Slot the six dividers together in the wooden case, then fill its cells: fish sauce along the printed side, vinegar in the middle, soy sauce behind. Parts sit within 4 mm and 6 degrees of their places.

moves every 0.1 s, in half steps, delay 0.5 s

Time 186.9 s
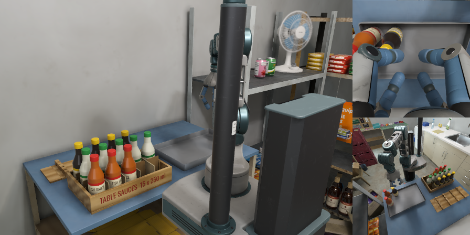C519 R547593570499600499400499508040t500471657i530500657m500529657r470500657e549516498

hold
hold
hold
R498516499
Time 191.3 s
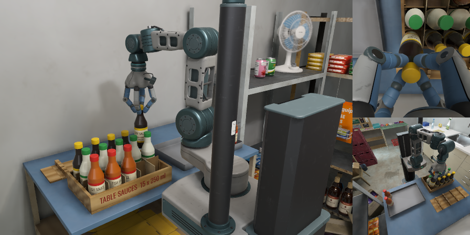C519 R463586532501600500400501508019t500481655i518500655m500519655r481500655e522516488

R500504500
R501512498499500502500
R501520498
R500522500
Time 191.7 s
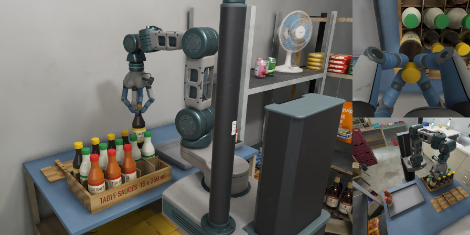C519 R462586531500600500400500508019t500481655i518500655m500519655r481500655e520516488

R500534500
R500550500t500525485m500461470
R502562499
R502566499
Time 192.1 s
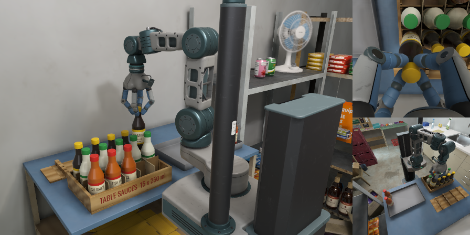C519 R462588531499600500400499508019t500481655i518500655m500519655r481500655e521516488

R500556500
R500538500
R500524500t500513493i479500487m500478487r522500487
R502512499t500499500i501500500m500499500r501500500
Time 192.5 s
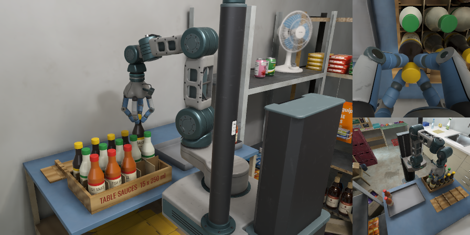C519 R462598531499600500400499508019t500481655i518500655m500519655r481500655e520516489

Rt500498500i502500500m500502500r498500500
R500502500t500496500i504500500m500504500r496500500
Rt500497500i503500500m500504500r496500500
Rm500503500r497500500
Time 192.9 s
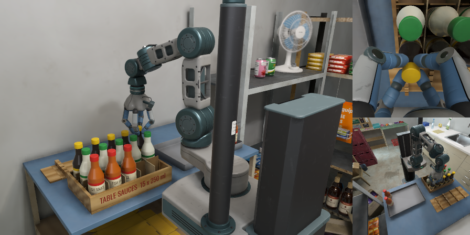C519 R462609531499600500400499508019t500481655i518500655m500519655r481500655e517516491

Rt500497501i504500501m500503501r496500501
R500492500t500496501i505500501m500504501r496500501
R500480500t500496501i505500501m500504501r496500501
R502456501t500497501m500504501
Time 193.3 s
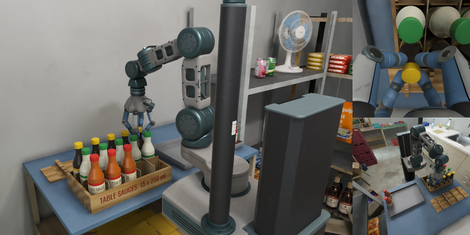C519 R462610531499600500400499508026t500477655i522500656m500522656r478500656e517516492

R502430501t500498501i502500501
R509424504
R524436512r499500500
R547460527
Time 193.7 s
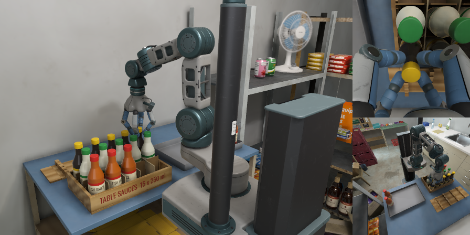C519 R462609531499600500400499508034t500473656i526500656m500526657r473500657e517516492

R572486540
R589502548
R594506552
R596506552t500499500
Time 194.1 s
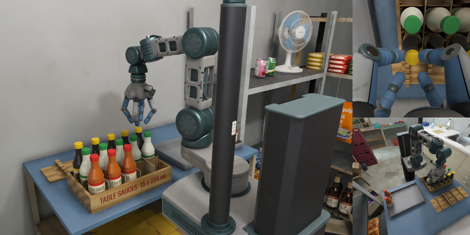C519 R464595531499600500400499508039t500471657i529500657m500529657r472500657e520516489

R596506552
R596506552
R596506552
R596506552
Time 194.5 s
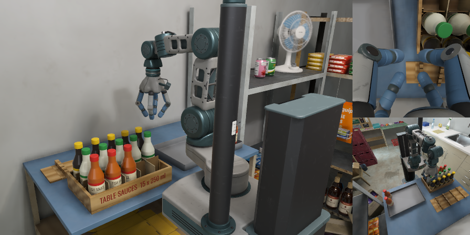C519 R480592540499600500400499508039t500471657i529500658m500529657r471500657e528517488

R596506552
R596506552
R596506552
R596506552
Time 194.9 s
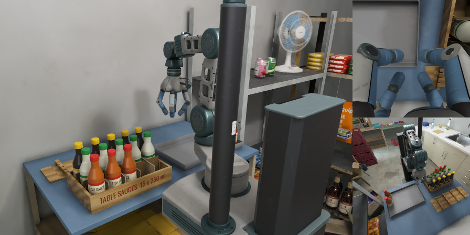C519 R500594551499600500400499508040t500470657i529500658m500529657r471500657e535517489

R596508552
R596508552
R596506552
R596506552
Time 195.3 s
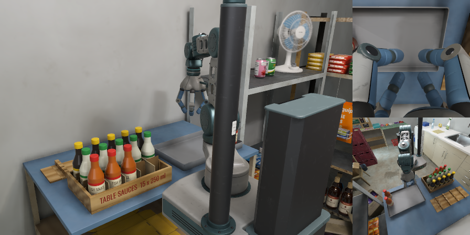C519 R521595563499600500400499508040t500470657i529500658m500529657r471500657e541516494

R594506552
R593506549
R587506548
R570504539
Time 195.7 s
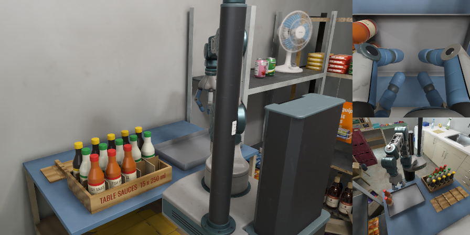C519 R542597574499600499400499508040t500470657i529500658m500529657r471500657e546517502

R547504527
R526502513
R509500504501500498500
hold
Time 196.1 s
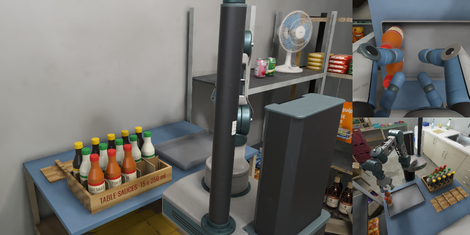C519 R562598585499600499400499508040t500470657i529500658m500529657r471500657e554519513

hold
hold
hold
R498516499
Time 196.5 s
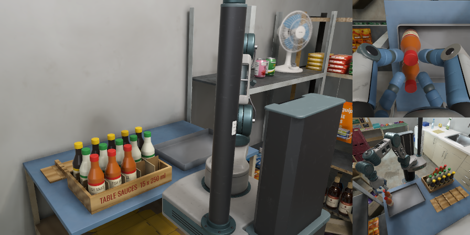C519 R571599590499600500400499508040t500470657i529500658m500529657r471500657e559522520

R498532499501500498500
R500548500
R500552500t500505500i494500500m500495500r505500500
R500538500t500511500i489500500m500489500r511500500
